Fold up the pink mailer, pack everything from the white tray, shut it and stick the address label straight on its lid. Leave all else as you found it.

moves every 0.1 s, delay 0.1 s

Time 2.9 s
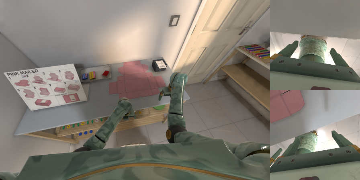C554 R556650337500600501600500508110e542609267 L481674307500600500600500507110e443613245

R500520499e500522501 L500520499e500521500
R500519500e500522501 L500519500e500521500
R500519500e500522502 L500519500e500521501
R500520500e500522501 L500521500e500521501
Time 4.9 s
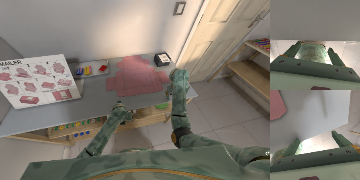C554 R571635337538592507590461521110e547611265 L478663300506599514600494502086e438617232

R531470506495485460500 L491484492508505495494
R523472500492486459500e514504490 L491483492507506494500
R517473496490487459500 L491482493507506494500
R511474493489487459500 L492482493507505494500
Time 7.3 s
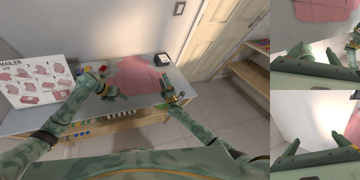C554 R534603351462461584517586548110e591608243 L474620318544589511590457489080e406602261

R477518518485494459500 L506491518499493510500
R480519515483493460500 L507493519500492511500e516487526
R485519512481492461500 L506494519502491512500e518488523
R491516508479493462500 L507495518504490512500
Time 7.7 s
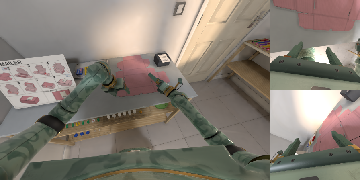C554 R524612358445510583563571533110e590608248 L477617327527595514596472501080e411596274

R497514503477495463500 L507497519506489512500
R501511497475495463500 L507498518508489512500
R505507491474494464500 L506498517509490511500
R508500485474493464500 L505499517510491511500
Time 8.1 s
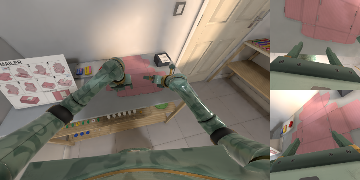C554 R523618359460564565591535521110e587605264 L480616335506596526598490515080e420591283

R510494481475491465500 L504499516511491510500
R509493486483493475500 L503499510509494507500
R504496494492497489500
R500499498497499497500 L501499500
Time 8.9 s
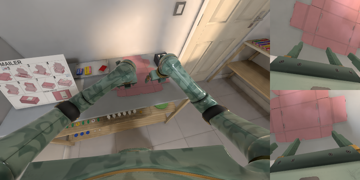C554 R527616353490591540597500525110e581595285 L481616341490592538597500525080e427589286

B510505495
B514506493
B518508491
L500500500500499500500 B521510490
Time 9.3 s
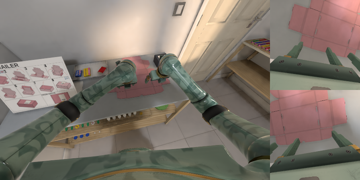C554 R527616353490591540597500525110e581595284 L481616341491592539597500525080e427589285

L499500500 B523510489
B523510488
B522511489
B521510490
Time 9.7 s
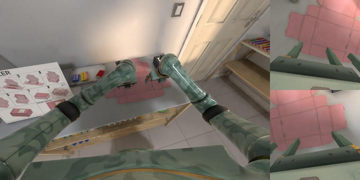C554 R527616353490591539597500525110e581595284 L481616341490592538597500525080e427589284

B518508491
B514506493
B509504496
hold
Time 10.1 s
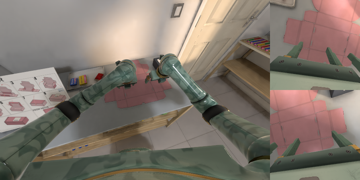C554 R527616353490591539597500525110e581595284 L481616341490592538597500525080e427589285

hold
hold
hold
hold
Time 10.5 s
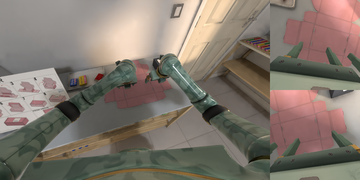C554 R527616353490591539597500525110e581595285 L481616341490592538597500525080e427589286

hold
hold
R491510510497493499500 L506505495497513503500
R481520521494486497500 L511512491494527505500
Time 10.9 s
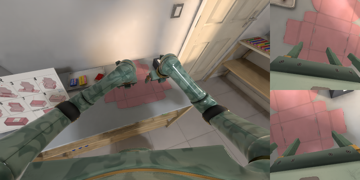C554 R527616354489592539596500527110e581595285 L482616341491592538597500523080e427589286

R478523525494484497500 L512514491493531506500
R478523524494483497500 L512513490493531506500
R479524523494483497500 L513513489493531506500
R480526523495485498500 L512514489493531505500
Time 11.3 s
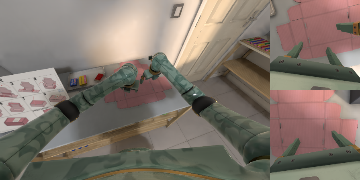C554 R517627364486596526587499550110e570591293 L487622336498595530596510475080e426589286

R485529519497490498500 L512513489493531505500
R491530514499494499500 L511513489493531506500
R496524509 L512512489493531506500
R499517505 L512513489493531506500
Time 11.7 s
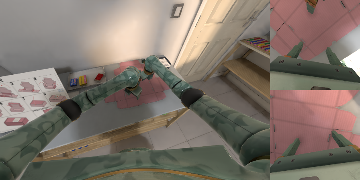C554 R512640372485597518579500561110e558586299 L493629332502598520573512432080e428588287

R500511502 L511514489493531506500
R499507500 L510516489493529505500
R500506499 L507521493495523504500
R500508499 L504526497497515503500
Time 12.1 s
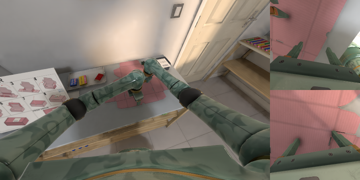C554 R512644373485597520579500561110e555585300 L497636327500600509535508407080e433588288

R500511499 L502522501499507501500
R500513499 L500514503500502500500
R500514499 L499509503
L499507504
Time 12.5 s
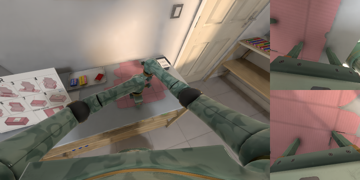C554 R511644374485597520579499561110e555585300 L498644328498600507525507403080e437590287

L499505506
L498503508
L497503512
L497503514
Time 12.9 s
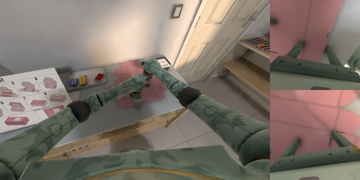C554 R511644374485597520579499561110e555585301 L497645330499600506525506403081e437590287

L497503511
hold
hold
L498500508
R500515499 L498497508
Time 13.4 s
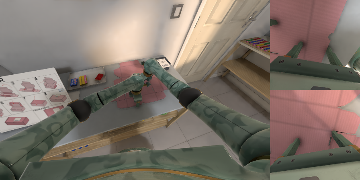C554 R511644374485597520579499561110e555585301 L497645331499600504524504403082e438589288

L498494507
R500502502500500500500 L500501502500500500500
hold
hold
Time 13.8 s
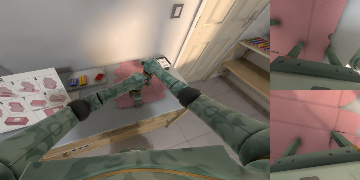C554 R511644374485597520580499561110e555585300 L497645331499600504524505403080e438589287

hold
L500500500
hold
R500504499 L500500500501500500500
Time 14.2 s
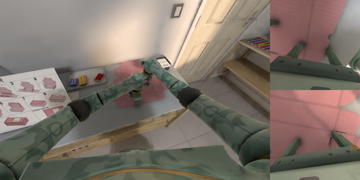C554 R511644374485597521580499561110e555585300 L497645331499600505524505403080e438589287

R500507499 L500500501502500500500
R501510499 L499500502502500500500
R501513499 L498501504
R501514498 L498501506
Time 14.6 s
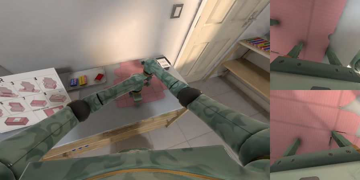C554 R511644375485597521580499561110e554585300 L497645331499600507524507403080e437589287

R501514497 L497500507
L497500507
hold
hold
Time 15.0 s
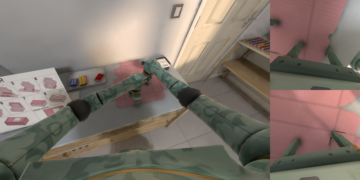C554 R511644375484596522580499560110e555585300 L496645332499600506524506403081e437589288

L499499506
L499498506
L499497506
L499496506
L499496506
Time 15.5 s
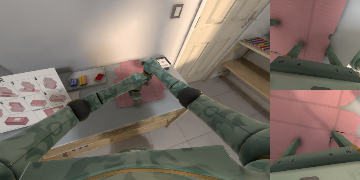C554 R511644375484596522580499560110e555585300 L496644332499600506524506403081e437589288

L499496506
L499495506
L499495506
hold
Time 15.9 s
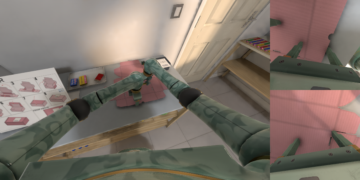C554 R511644375484596522580499560110e555585300 L496643332499600506524506403081e437588288

hold
hold
L498496507
L498493508
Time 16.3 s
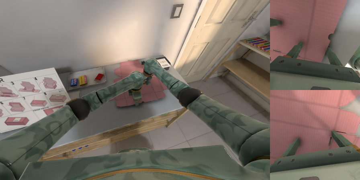C554 R511644375484596522580499560110e555585300 L496642332499600506524506403081e437588288

L498492509
L498491510
L498490511
L499490511
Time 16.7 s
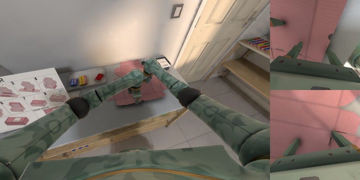C554 R511644375484596522580499560110e555585300 L496639334499600505523505403082e437587290

L500495503502499501497
L502501495
L503509491501499500500
L502514493
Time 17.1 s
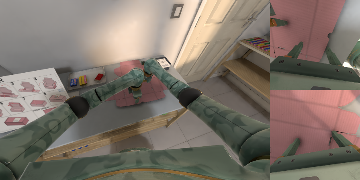C554 R511644375484596522580499560110e555585300 L496638332498600507524507403079e437586290

L501517496
L501517498
L501511499
hold
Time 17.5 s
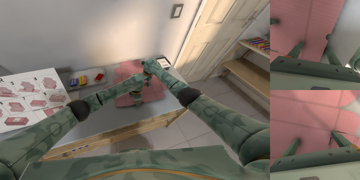C554 R511644375485596522580499560110e555585300 L497645330498600507524507403079e437589287

hold
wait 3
L500501502
hold
hold
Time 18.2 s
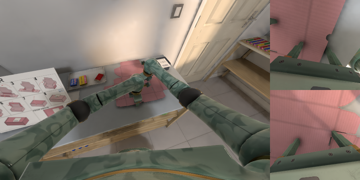C554 R511644375484596522580499560110e555585300 L497645330498600507524507403079e437589287

hold
L499500504
L498500506500501500500
L498500507
L498500507
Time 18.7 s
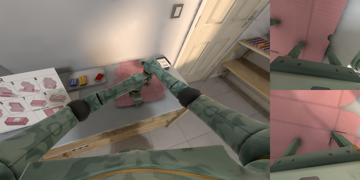C554 R511644375484596522580499560110e555585300 L496645332498600507524507403079e437589287

L498500507500501500500
L497500509
L496498510502500499500
R502514496 L497494510503499498500
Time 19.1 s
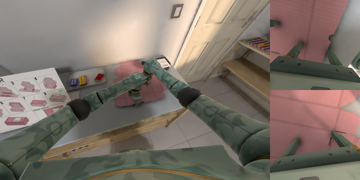C554 R511644375484596522580499560110e555585300 L496645333499600506522506403081e437588288

L497492510504499498500
L497491511505499498500
L497490512506499498500
L497488513506499497500
